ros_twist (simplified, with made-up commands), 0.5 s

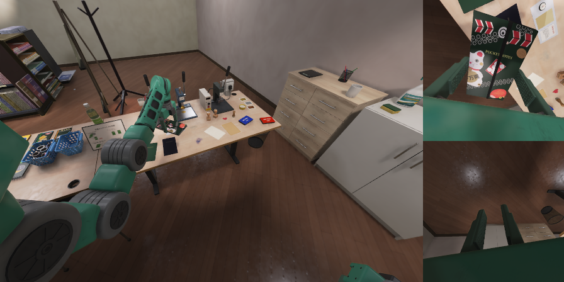R 542 -111 251, 20 4 -98, -21 98 0, 30. L 333 762 226, 0 0 -100, 79 62 0, 94. Base. Head 62 46. Camera 239 71 766, 33 62 -72, 88 -47 0

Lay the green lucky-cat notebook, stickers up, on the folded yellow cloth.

right_twist: {linear: {x: 0.000, y: 0.000, z: 0.000}, angular: {x: 0.00, y: 0.00, z: 0.00}}
right_gripper: {position: 0.030}
left_twist: {linear: {x: 0.000, y: 0.000, z: 0.000}, angular: {x: 0.00, y: 0.00, z: 0.00}}
left_gripper: {position: 0.085}
cmd_vel: {linear: {x: 0.120, y: -0.069}, angular: {z: -0.151}}
head: {pan: 0.00, tilt: 0.00}
